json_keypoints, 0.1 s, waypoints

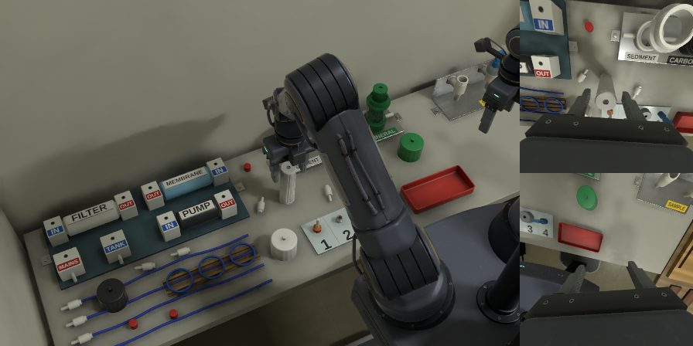R 311 -213 224, -1 0 -100, 34 -94 0, 80. L 438 222 111, 0 0 -100, 0 -100 0, 58. Base. Camera -337 638 1281, 55 -24 -80, -41 -91 0
{"right": {"points": [311.4, -212.7, 343.8, 293.8, -165.8, 223.9, 327.7, -259.5, 223.7]}, "left": {"points": [438.2, 221.9, 230.8, 438.1, 183.2, 110.7, 438.0, 261.1, 110.9]}, "base": [0.0, 0.0, 0.000]}

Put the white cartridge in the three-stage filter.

{"right": {"points": [310.6, -212.2, 343.8, 294.3, -165.5, 223.7, 327.2, -259.6, 224.0]}, "left": {"points": [438.4, 222.0, 231.0, 438.3, 202.1, 111.0, 438.3, 241.8, 111.0]}, "base": [-0.3, 0.2, 0.000]}
